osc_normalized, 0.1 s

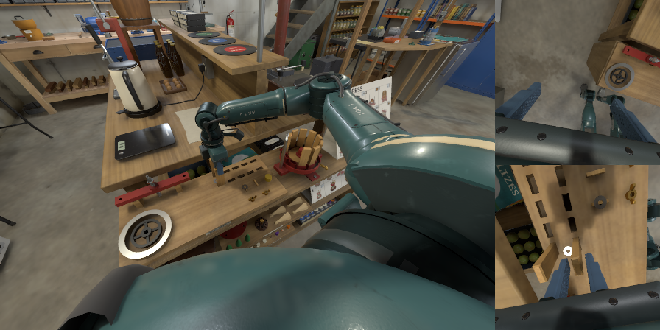R 487 -194 115, 0 0 -100, -99 12 0, 26. L 482 332 409, 0 0 -100, 0 -100 0, 110. Base. Head -35 46. Camera 95 -46 557, 56 -40 -72, -58 -82 0

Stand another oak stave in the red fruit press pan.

[0.000, 0.003, 0.000, 0.005, -0.003, 0.000, 1.00, 0.000, 0.000, 0.000, 0.000, 0.000, 0.000, -1.00, 0.000, 0.000, 0.000, 0.000, 0.000]
